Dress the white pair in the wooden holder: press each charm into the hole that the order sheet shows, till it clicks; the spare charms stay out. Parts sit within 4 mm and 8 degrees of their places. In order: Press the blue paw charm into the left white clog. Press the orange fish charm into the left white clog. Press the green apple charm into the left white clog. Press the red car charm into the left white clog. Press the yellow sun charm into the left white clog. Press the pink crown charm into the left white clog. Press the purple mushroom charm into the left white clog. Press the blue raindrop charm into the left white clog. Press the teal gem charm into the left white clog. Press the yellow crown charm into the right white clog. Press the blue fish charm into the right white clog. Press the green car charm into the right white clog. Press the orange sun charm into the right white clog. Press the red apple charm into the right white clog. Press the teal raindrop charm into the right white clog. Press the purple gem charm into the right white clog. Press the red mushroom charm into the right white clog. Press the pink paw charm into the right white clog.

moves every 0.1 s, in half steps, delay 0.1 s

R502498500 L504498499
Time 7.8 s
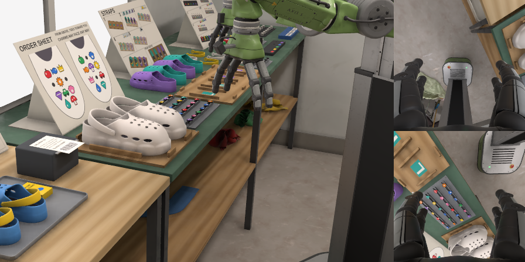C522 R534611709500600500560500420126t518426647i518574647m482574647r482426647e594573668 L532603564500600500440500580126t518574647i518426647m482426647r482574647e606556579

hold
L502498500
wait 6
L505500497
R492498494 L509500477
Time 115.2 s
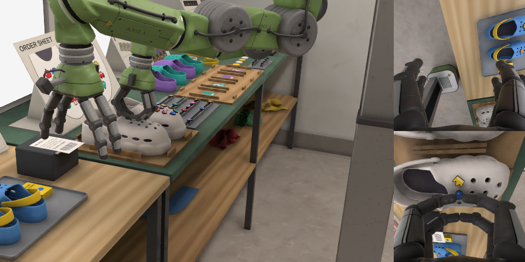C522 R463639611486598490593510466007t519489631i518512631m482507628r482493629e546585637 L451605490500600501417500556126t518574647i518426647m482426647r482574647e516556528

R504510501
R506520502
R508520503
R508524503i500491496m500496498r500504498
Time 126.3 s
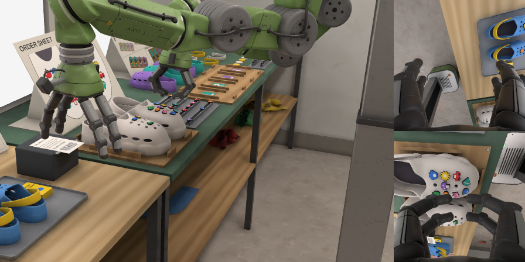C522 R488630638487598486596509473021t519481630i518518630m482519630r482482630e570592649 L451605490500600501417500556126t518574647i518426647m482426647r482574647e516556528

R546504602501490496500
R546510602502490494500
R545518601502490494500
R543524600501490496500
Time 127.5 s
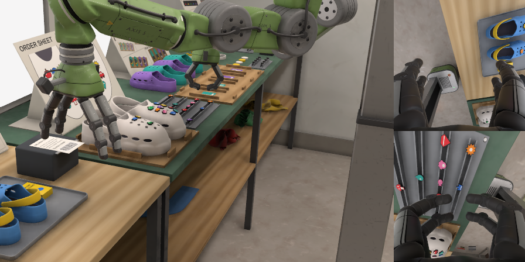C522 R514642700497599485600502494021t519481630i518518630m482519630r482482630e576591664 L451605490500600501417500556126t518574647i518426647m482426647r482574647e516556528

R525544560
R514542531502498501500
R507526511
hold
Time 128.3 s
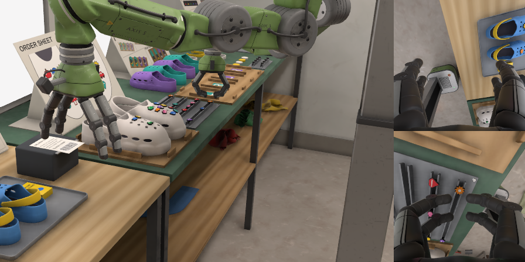C522 R520653716499599486600501497021t519481630i518518630m482519630r482482630e575592669 L451605490500600501417500556126t518574647i518426647m482426647r482574647e516556528

hold
R502502501
hold
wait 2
R503512499
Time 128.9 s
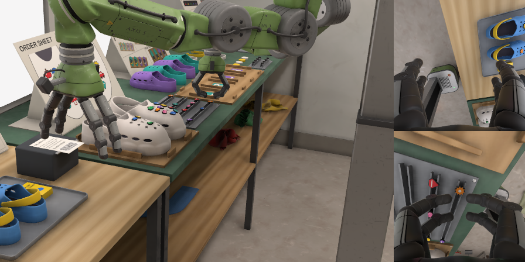C522 R520654716499599486600501497021t519481630i518518630m482519630r482482630e575592669 L451605490500600500417500556126t518574647i518426647m482426647r482574647e516556528

R504524499
R504524499499500497500
R504518499t500504500i500498500m500497500r500502500
Rt500506500i500495500m500495500r500504500
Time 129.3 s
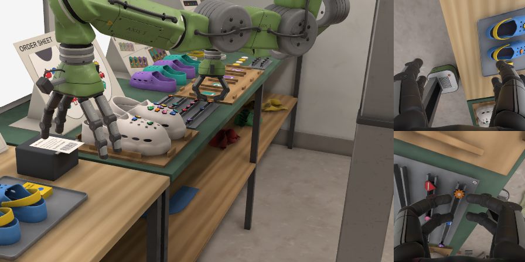C522 R521658715500599486600500497021t519481630i518518630m482519630r482482630e575592669 L451605490500600501417500556126t518574647i518426647m482426647r482574647e516556528

R502504501m500495500
Rt500503500i500495500m500495500r500504500
Rt500500499i500497499m500498499r500501499
Rt500503497i500493496m500495496r500505497
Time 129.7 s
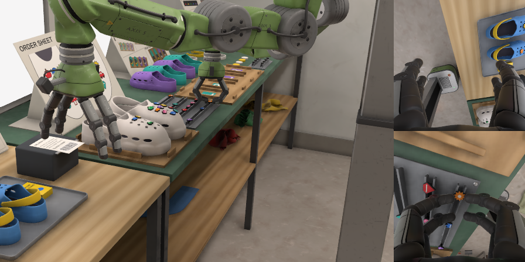C522 R521659716500599486600499497015t519486631i518516631m482514631r482485630e575593670 L451605490500600500417500556126t518574647i518426647m482426647r482574647e516556528

R502500501t500506495i500489493m500491494r500509494
R502490501t500507496i500488493m500491495r500509495
R503478499t500509495i500487493m500493497r500507497
R497456490m500496499r500504499
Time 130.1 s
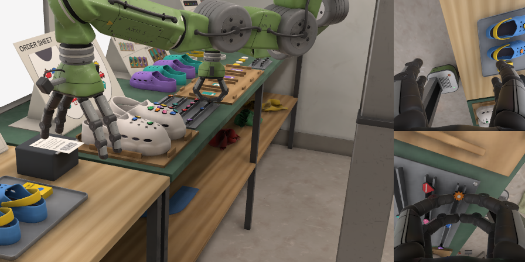C522 R521658715500599486600499497014t519485630i518515630m482506626r482493625e575593669 L451605490500600500417500556126t518574647i518426647m482426647r482574647e516556528

R492438476t500509495
R480438450500496500500
R467448426502490501500
R462460412501486503500
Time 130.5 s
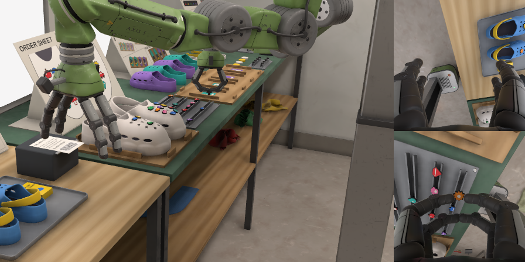C522 R518647710500599486600500498014t519485631i518515630m482506627r482493626e576591667 L451605490500600500417500556126t518574647i518426647m482426647r482574647e516556528

R461466407499484502500t500508496i500488495m500497499r500503499
R461468407499482502500m500498499
R461470407499482502500i500489495r500502499
R461470407501482503500t500507496i500490495m500499500r500501500
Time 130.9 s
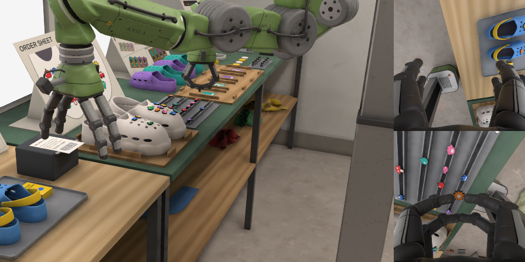C522 R510640691500599488600501509014t519485631i518515631m482506627r482493627e576590660 L451605490500600500417500556126t518574647i518426647m482426647r482574647e516556528

R461470407501482503500t500506496i500491495m500501500r500500501
R458470409499482502500t500505497i500492496r500499501
R458472409499482502500m500501500
R459478407499482504500t500504497i500493496r500499500
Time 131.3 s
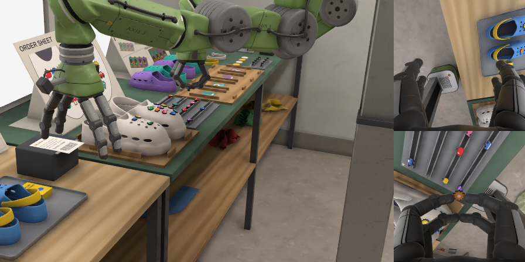C522 R502634674500599490598502520014t519485631i518515631m482507627r482493627e573588656 L451605490500600500417500556126t518574647i518426647m482426647r482574647e516556528

R462486405499482504500
R461492407501482504500t500505497i500492496
R460496405501482504500t500506496i500491495m500498499r500502499
R460500405499484504500t500507496i500490494r500503498
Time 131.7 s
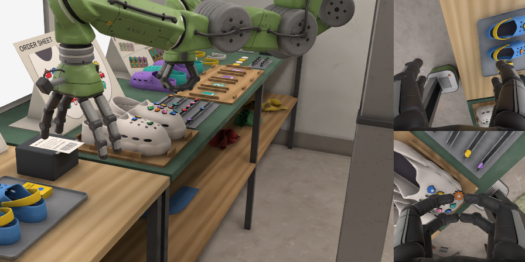C522 R492630652500600491594504535014t519485631i518515631m482507627r482492628e567587651 L451605490500600500417500556126t518574647i518426647m482426647r482574647e516556528

R457500406499484504500i500489494m500497499
R457500406499482504500r500502499
R459498407501482504500
R459498407501486504500
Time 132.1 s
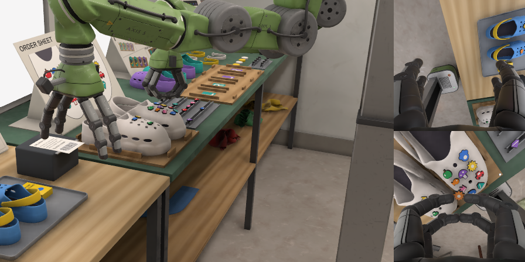C522 R484630634499600491589505545014t519485631i518515631m482506627r482493627e559586645 L451605490500600500417500556126t518574647i518426647m482426647r482574647e516556528

R462498412499490504500i500490495m500499500r500501500
R469500427
R478500450499498502500t500506497i500491496m500500499
R490500475m500500499r500500499
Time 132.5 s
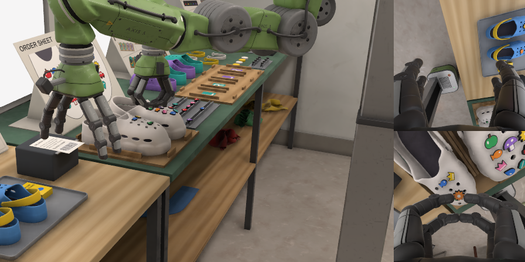C522 R476631614499600492584505553014t519485631i518515631m482506627r482493627e549582637 L451605490500600500417500556126t518574647i518426647m482426647r482574647e516556528

R498498495i500492496
Rm500500501r500499500
Ri500491495r500501500
Rm500499500
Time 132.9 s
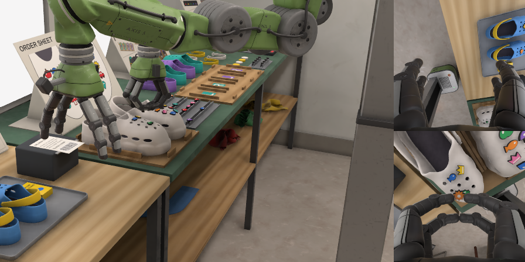C522 R473631609499600492584506554014t519485631i518515631m482507627r482492627e548581636 L451605490500600500417500556126t518574647i518426647m482426647r482574647e516556529

hold
R502508501
R501524503499498502500m500500499
R501532504r500500501
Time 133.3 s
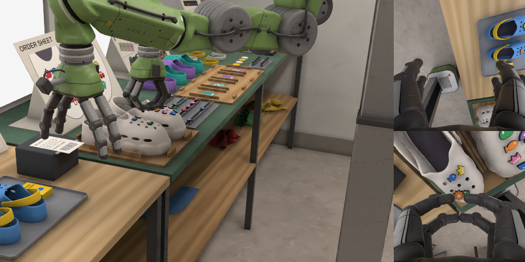C522 R473631609498600492584506553014t519485631i518515631m482507628r482492627e548581636 L451605490500600501417500556126t518574647i518426647m482426647r482574647e516556528

R501530504t499505497i501492496
R501522503
R501516503r500500499
R502510501
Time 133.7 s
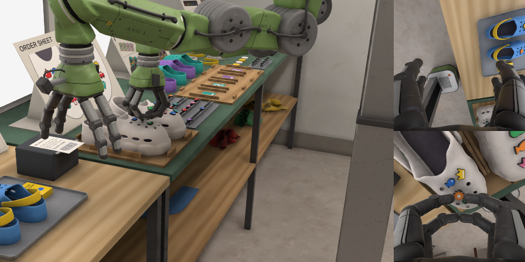C522 R473638610498600491584506554014t518485631i518515631m482507627r482492628e548583636 L451605490500600500417500556126t518574647i518426647m482426647r482574647e516556528

R502506501
R502504501t501506497i500491495m500499500r500501499
Ri500490494r500502499
Rt500507496m500498499
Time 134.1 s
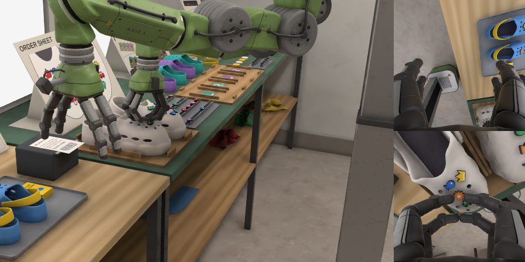C522 R473640610498600491584506554014t518485631i518515631m482507627r482492627e548584636 L451605490500600501417500556126t518574647i518426647m482426647r482574647e516556528

hold
Rt500506496i500490495m500499500
Rr500501500
hold
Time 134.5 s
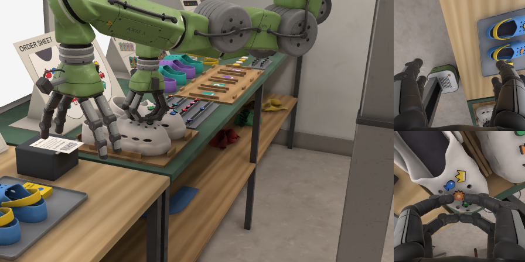C522 R473640610498600491584507554014t518485631i518515631m482506627r482493627e548584636 L451605490500600501417500556126t518574647i518426647m482426647r482574647e516556528

R504498501
Rt500506497i500491496
hold
Ri500492496m500500501r500500499
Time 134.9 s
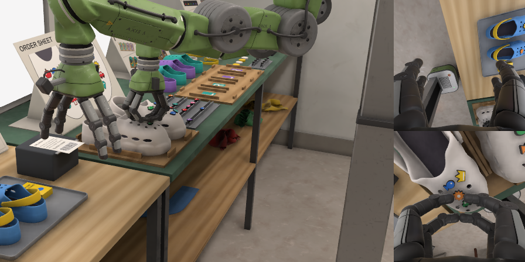C522 R473640610498600491584507554014t519485631i518515631m482507627r482493627e548584636 L451605490500600501417500556126t518574647i518426647m482426647r482574647e516556528

Rt500505497r500499500
Rm500501500
R504508501i500493496
R505518504
R507522505i500492496
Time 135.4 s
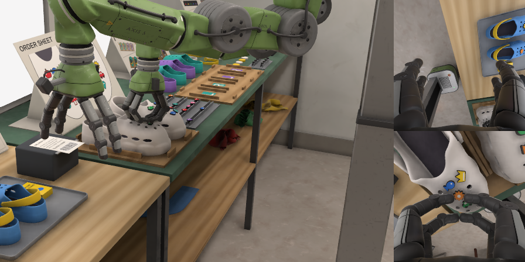C522 R473640610498600491584507554014t519485631i518515631m482507628r482492627e548584636 L451605490500600501417500556126t518574647i518426647m482426647r482574647e516556528

R509524505t500507497i500489495m500496498r500503498
R507524505499500497500t500509497i500487495m500494497r500505498
Rt500509497r500505498
Ri500486495
hold
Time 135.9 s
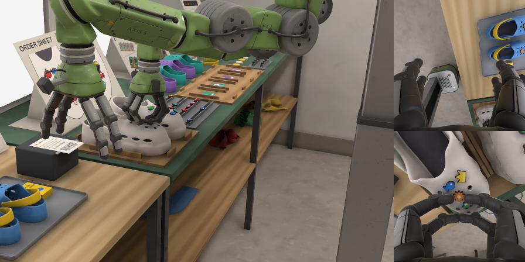C522 R472641609496600491584508554015t519485629i518515629m482506627r482493627e549584636 L451605490500600501417500556126t518574647i518426647m482426647r482574647e516556528

R507518505
R505506504
R503494503t500507498i500489496m500497498r500503498
R504492501495500496500t500502499i500496499m500499500r500501500
R504494501495500496500t500499499i500500499m500501500r500499500
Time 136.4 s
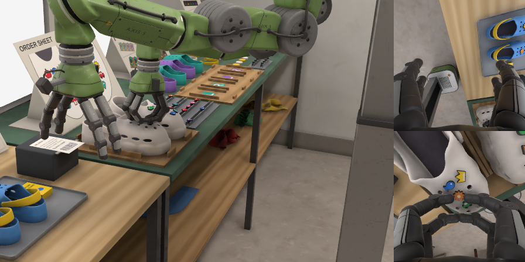C522 R472641610497600491584507554014t519485631i518515631m482506627r482493627e549584636 L451605490500600501417500556126t518574647i518426647m482426647r482574647e516556528

R504494501t500498499i500502499
R504492501498500499500t500498499i500503499m500502500r500498500
R504486499m500504501r500495501
R506478502i500501500m500508502r500493502
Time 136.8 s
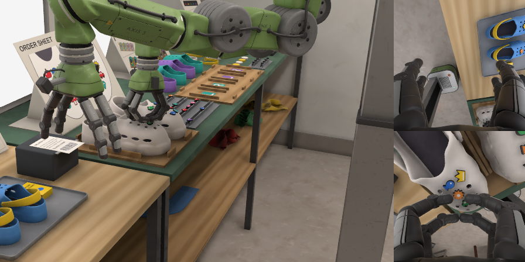C522 R473639610499599489584507554018t519483629i518517630m482508627r482491627e548584637 L451604490500600500417500556126t518574647i518426647m482426647r482574647e516556528

R510466519t500499501i500501501m500509503r500492503
R519460541m500507502
R527468567
R533482586499502497500
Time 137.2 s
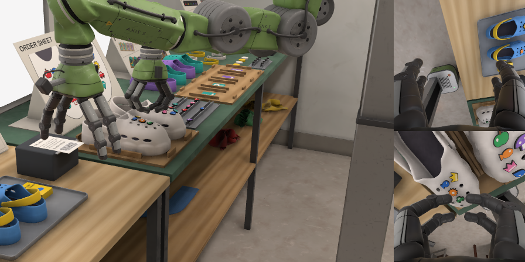C522 R475633615498599489584507554020t519482630i518518630m482516630r482483630e550583639 L451605490500600501417500556126t518574647i518426647m482426647r482574647e516556528

R535492598499502496500r500499500
R534496599m500501500
R535500598502502494500
R535498598
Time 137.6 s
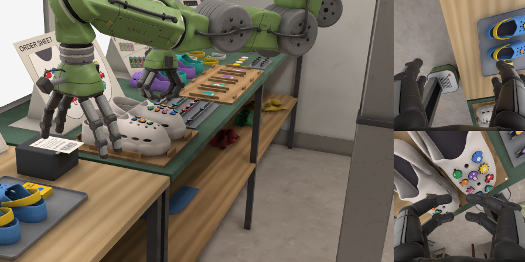C522 R481631632500599488584507553020t519482630i518518630m482518630r482482630e557585646 L451605490500600501417500556126t518574647i518426647m482426647r482574647e516556528

R535498598499502496500
R535500598499500496500
R534504599501500496500
R535512598501502496500
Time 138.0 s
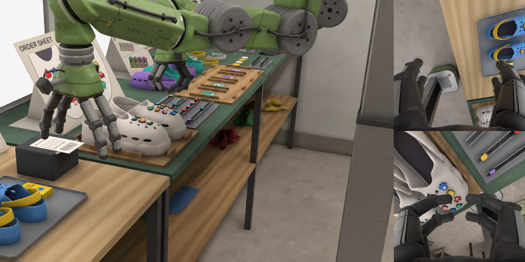C522 R489631655503599487585504552020t519482630i518518630m482518630r482482630e562585653 L451605490500600501417500556126t518574647i518426647m482426647r482574647e516556528

R535524593501502496500
R533536591499502496500
R531546585499502496500
R530552583501502496500
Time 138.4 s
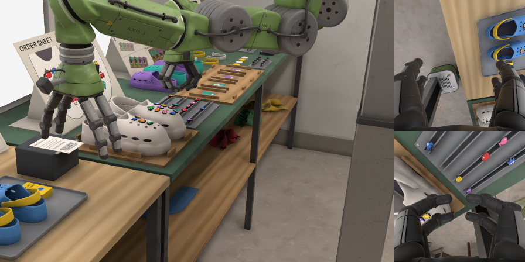C522 R495637674505599487586502551020t519482630i518518630m482518630r482482630e565585658 L451605490500600501417500556126t518574647i518426647m482426647r482574647e516556528

R528558576
R525560566503500499500
R518554545
R510544520
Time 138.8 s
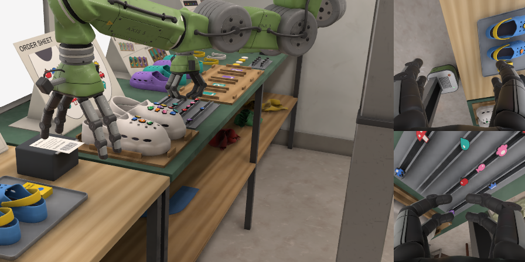C522 R500648688507599487586501550020t519482630i518518630m482518630r482482630e565588663 L451605490500600501417500556126t518574647i518426647m482426647r482574647e516556528

R504526506
hold
hold
hold
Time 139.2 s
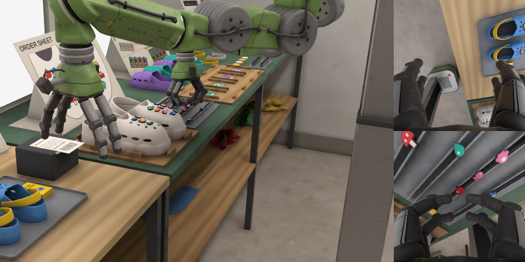C522 R501654691507599488586500551020t519482630i518518630m482518630r482482630e566590664 L451605490500600501417500556126t518574647i518426647m482426647r482574647e516556528

R504512501
R506524500
R506524500500502500500
R504516499t500503500i500497500m500498500r500502500
